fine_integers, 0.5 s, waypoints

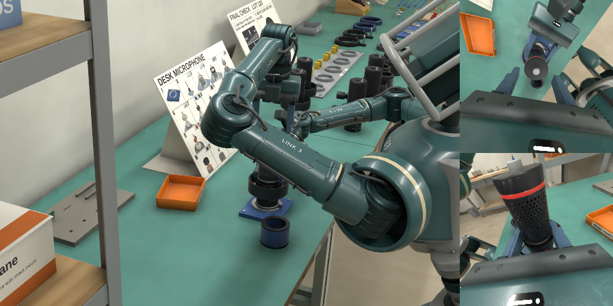R 405 74 97, -28 92 -26, 96 29 0, 53. L 404 77 224, -1 0 -100, -86 -50 0, 66. Base. Camera -403 1163 795, 59 -68 -43, -75 -66 3
40504,7439,9713,-11445,-15481,-8812,5317,40408,7666,22376,27236,-15645,-133,6606,0,0,0

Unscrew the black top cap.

40521,7434,9712,-11438,-15479,-8820,4366,40450,7772,19218,27188,-15685,-104,6606,-20,4,0
